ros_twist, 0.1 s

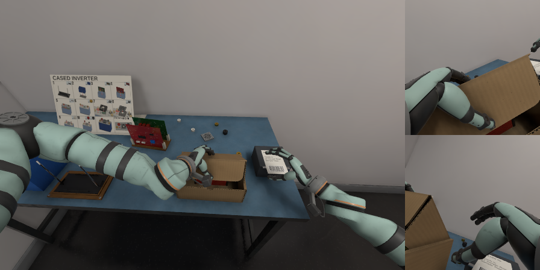R 481 -201 140, 42 74 -52, 72 7 69, 68, tips 13 -1 105, 18 80 105, 3 80 105. L 471 -3 146, 22 -50 -84, -96 2 -26, 70, tips 14 3 105, 17 -80 106, 4 -80 105. Base. Camera 150 4 569, 74 5 -67, 5 -100 -1

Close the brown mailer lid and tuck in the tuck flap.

right_twist: {linear: {x: -0.055, y: -0.155, z: -0.117}, angular: {x: 0.28, y: 0.02, z: -0.54}}
right_gripper: {position: 0.067}
right_thumb: {thumb_x: 0.000, thumb_y: 0.000, thumb_z: 0.000}
right_index: {index_x: 0.000, index_y: 0.000, index_z: 0.000}
right_middle: {middle_x: 0.000, middle_y: 0.000, middle_z: 0.000}
left_twist: {linear: {x: -0.022, y: 0.001, z: -0.021}, angular: {x: -0.01, y: -0.40, z: -0.01}}
left_gripper: {position: 0.067}
left_thumb: {thumb_x: 0.000, thumb_y: 0.000, thumb_z: 0.000}
left_index: {index_x: 0.000, index_y: 0.000, index_z: 0.000}
left_middle: {middle_x: 0.000, middle_y: 0.000, middle_z: 0.000}
cmd_vel: {linear: {x: 0.000, y: 0.000}, angular: {z: 0.00}}
